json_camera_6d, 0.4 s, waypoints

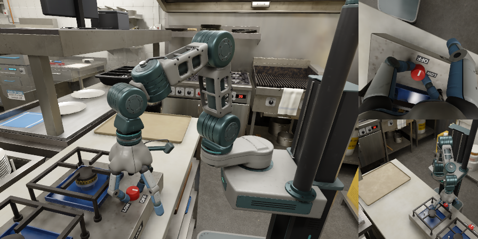R -126 198 579, -3 92 38, -60 28 -75, 26, tips 0 -23 155, 97 0 156, 0 22 156, -98 0 156. Base. Camera 1400, 2 -92 -39
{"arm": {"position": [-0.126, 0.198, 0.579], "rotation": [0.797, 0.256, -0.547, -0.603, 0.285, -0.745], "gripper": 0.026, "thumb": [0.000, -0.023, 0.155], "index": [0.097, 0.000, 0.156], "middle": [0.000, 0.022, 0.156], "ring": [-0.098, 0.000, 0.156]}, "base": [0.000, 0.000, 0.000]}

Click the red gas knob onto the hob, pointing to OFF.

{"arm": {"position": [-0.125, 0.200, 0.581], "rotation": [0.798, 0.251, -0.548, -0.603, 0.298, -0.740], "gripper": 0.011, "thumb": [0.000, 0.012, 0.132], "index": [0.097, 0.000, 0.156], "middle": [0.000, -0.027, 0.114], "ring": [-0.098, 0.000, 0.156]}, "base": [0.000, 0.000, 0.000]}
